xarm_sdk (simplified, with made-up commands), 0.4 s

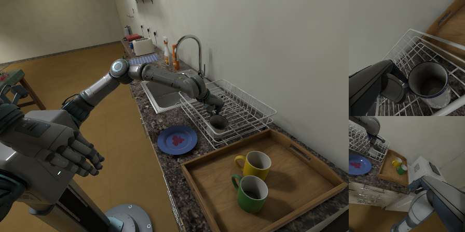R 354 -133 313, 0 1 -100, 100 4 0, 93, tips 15 -10 122, 21 103 119, 4 105 123, -13 105 119, -28 101 98. L 709 299 101, -4 10 -99, -88 -48 -1, 0, tips 14 -42 120, 18 -50 119, 7 -32 73, -8 -28 64, -16 -31 56. Camera 633 -332 593, -15 78 -61, 99 11 -11
right.set_servo_cartesian([353.8, -132.6, 313.5, -179.7, -0.3, 92.4])
right.set_gripper_position(850)
right.move_thumb(14.8, -9.7, 122.0)
right.move_index(21.3, 103.4, 119.1)
right.move_middle(3.9, 105.1, 122.9)
right.move_ring(-12.5, 105.4, 119.5)
right.move_little(-28.4, 101.5, 98.4)
left.set_servo_cartesian([708.5, 299.2, 101.1, -179.1, 6.4, -61.4])
left.set_gripper_position(0)
left.move_thumb(14.2, -41.5, 120.0)
left.move_index(18.1, -49.9, 119.3)
left.move_middle(6.8, -32.3, 72.9)
left.move_ring(-7.7, -28.2, 64.4)
left.move_little(-16.5, -31.3, 56.1)

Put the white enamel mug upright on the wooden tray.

right.set_servo_cartesian([353.5, -132.8, 313.6, -179.8, -0.3, 92.4])
left.set_servo_cartesian([707.7, 299.7, 163.9, -179.3, -1.5, -61.4])
left.move_thumb(19.7, -69.9, 104.2)
left.move_index(22.9, -23.5, 104.1)
left.move_middle(6.8, -32.3, 69.9)
left.move_ring(-7.8, -29.2, 62.7)
left.move_little(-16.2, -31.2, 57.1)
